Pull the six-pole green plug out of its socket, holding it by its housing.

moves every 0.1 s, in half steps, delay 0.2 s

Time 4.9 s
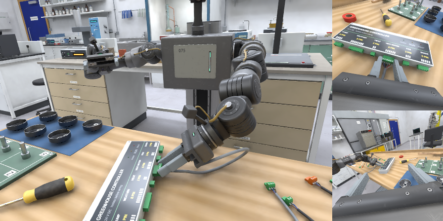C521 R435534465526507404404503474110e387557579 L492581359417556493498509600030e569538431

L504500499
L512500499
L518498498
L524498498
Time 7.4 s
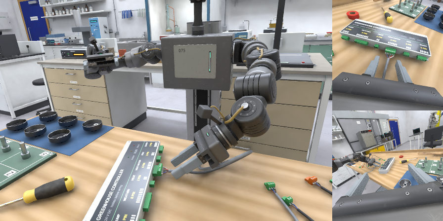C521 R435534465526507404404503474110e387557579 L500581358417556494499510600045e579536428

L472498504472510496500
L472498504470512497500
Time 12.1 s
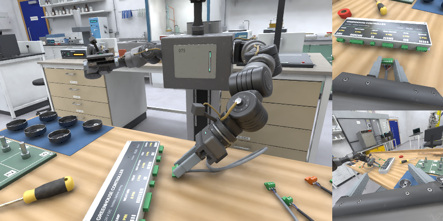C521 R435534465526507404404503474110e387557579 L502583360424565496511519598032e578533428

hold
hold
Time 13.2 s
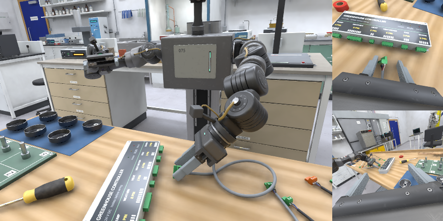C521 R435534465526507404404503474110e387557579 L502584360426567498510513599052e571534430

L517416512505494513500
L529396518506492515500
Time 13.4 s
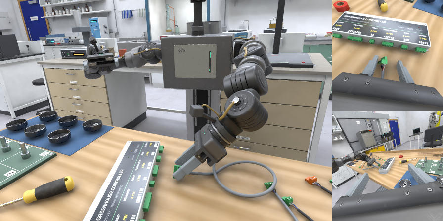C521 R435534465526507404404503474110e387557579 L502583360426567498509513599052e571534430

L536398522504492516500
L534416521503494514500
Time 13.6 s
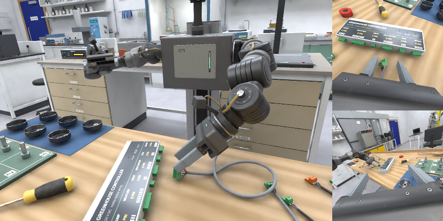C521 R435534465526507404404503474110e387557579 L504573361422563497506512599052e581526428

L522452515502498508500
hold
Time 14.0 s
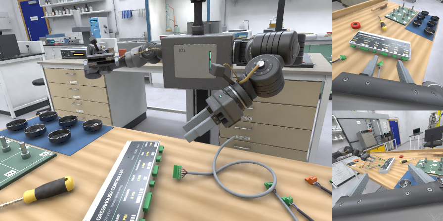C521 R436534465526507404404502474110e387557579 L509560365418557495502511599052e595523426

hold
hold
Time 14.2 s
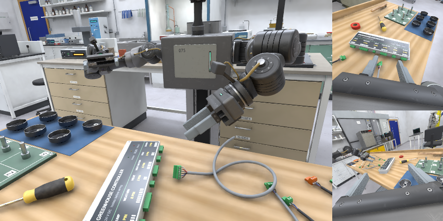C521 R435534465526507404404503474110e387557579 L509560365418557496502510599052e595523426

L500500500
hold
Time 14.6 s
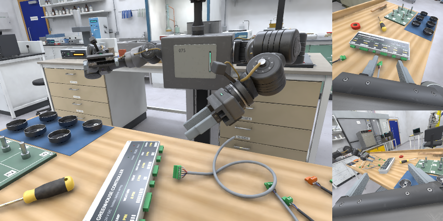C521 R435534465526507404404502474110e387557579 L509560365418557496502510599052e595523426

hold
hold
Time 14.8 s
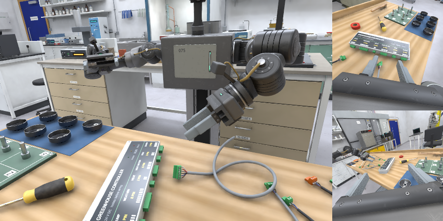C521 R435534465526507404404503474110e387557579 L509560365418557496502510599052e595523426

hold
hold
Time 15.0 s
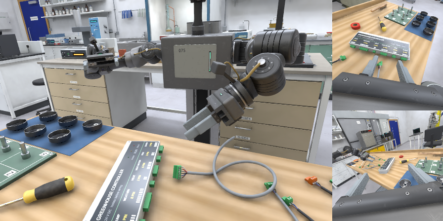C521 R435534465526507404404502474110e387557579 L509560365418557496502510599052e595523426

hold
hold
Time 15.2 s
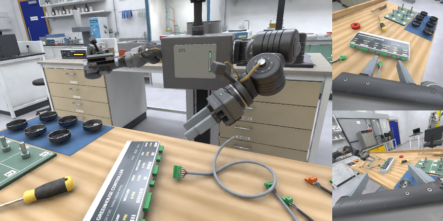C521 R435534465526507404404503474110e387557579 L509560365418557496502510599052e595523426

hold
hold
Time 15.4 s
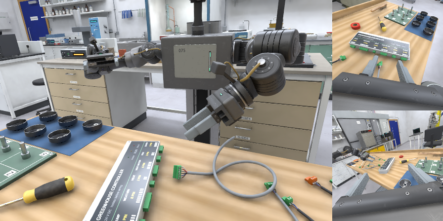C521 R435534465526507404404503474110e387557579 L509560365418557496502510599052e595523426

done
